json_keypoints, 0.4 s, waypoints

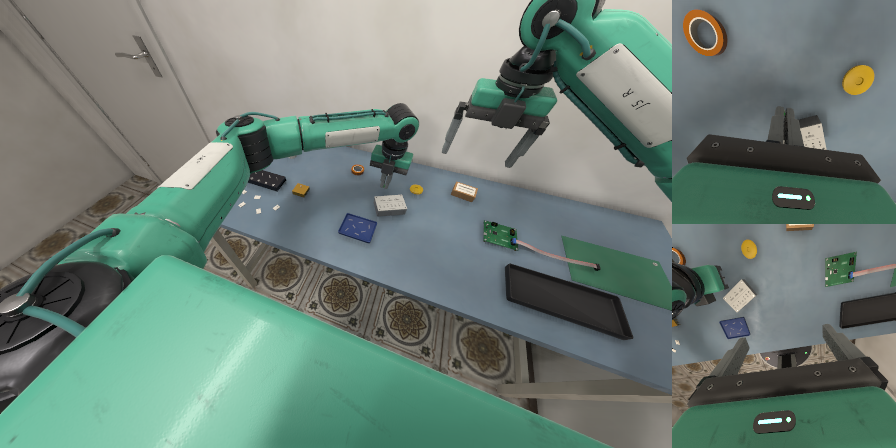R 587 -93 277, 0 0 -100, 0 -100 0, 110. L 685 83 46, 2 2 -100, -1 -100 -2, 3. Camera 125 28 552, 55 23 -80, 37 -93 0
{"right": {"points": [587.4, -92.4, 396.6, 587.2, -27.5, 276.5, 587.2, -157.5, 276.7]}, "left": {"points": [683.2, 81.2, 166.4, 685.3, 72.0, 46.2, 685.4, 95.0, 46.7]}}

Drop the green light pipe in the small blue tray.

{"right": {"points": [587.3, -92.4, 396.5, 587.2, -27.5, 276.5, 587.3, -157.5, 276.6]}, "left": {"points": [683.5, 81.7, 184.2, 685.4, 74.0, 64.1, 685.5, 94.2, 64.5]}}
